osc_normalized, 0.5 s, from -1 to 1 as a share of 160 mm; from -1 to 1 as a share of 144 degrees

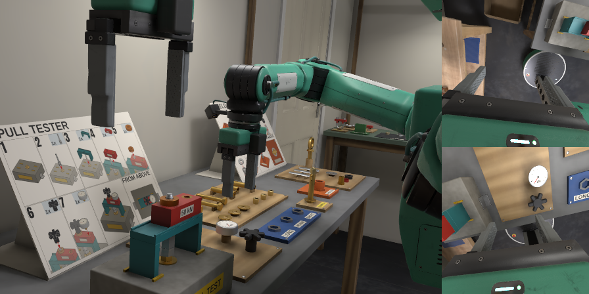R 466 23 156, 1 0 -100, -11 -99 -1, 75. L 377 474 349, 0 0 -100, 0 -100 0, 110. Camera 83 871 403, 45 -88 -18, -88 -46 6

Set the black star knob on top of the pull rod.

[-0.066, -0.349, -0.414, -0.001, 0.002, 0.031, -0.36, 0.000, 0.000, 0.000, 0.000, 0.000, 0.000, -1.00]
